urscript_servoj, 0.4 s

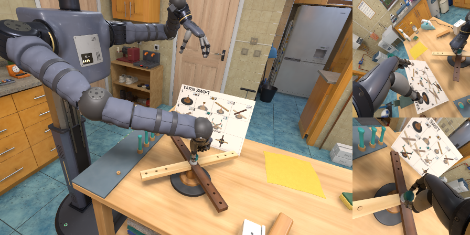R joints 68 7 -75 37 104 -69 -79, 626 -16 140, 0 0 -100, -12 99 0, 15, tips 15 25 124, 16 66 125, 6 43 71, -10 40 63, -21 39 56. L joints 89 64 -57 122 76 -97 53, 477 263 479, 0 0 -100, -100 0 0, 96, tips 15 12 123, 21 -106 124, 4 -106 125, -13 -107 122, -28 -104 102. Torso joints 884. Base. Camera 752 -606 648, -31 81 -50, 91 40 8
servoj([1.1863, 0.1255, -1.3103, 0.6404, 1.8172, -1.1956, -1.3777]) # right
rq_move(216) # right
set_thumb([0.015, 0.025, 0.124]) # right
set_index([0.016, 0.066, 0.125]) # right
set_middle([0.006, 0.043, 0.071]) # right
set_ring([-0.010, 0.040, 0.063]) # right
set_little([-0.021, 0.039, 0.056]) # right
servoj([1.5603, 1.1092, -0.9994, 2.1357, 1.3207, -1.6906, 0.9304]) # left
rq_move(0) # left
set_thumb([0.015, 0.012, 0.123]) # left
set_index([0.021, -0.106, 0.124]) # left
set_middle([0.004, -0.106, 0.125]) # left
set_ring([-0.013, -0.107, 0.122]) # left
set_little([-0.028, -0.104, 0.102]) # left
set_torso([0.884])
set_base([0.000, 0.000, 0.0000])

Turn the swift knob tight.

servoj([1.1758, 0.3266, -1.4512, 1.0700, 1.5919, -0.8139, -0.6001]) # right
rq_move(255) # right
set_thumb([0.017, 0.042, 0.119]) # right
set_index([0.018, 0.051, 0.120]) # right
set_middle([0.006, 0.043, 0.066]) # right
set_ring([-0.010, 0.040, 0.059]) # right
set_little([-0.021, 0.040, 0.053]) # right
servoj([1.5577, 1.1115, -1.0000, 2.1359, 1.3195, -1.6874, 0.9291]) # left
set_base([0.000, 0.000, -0.0002])
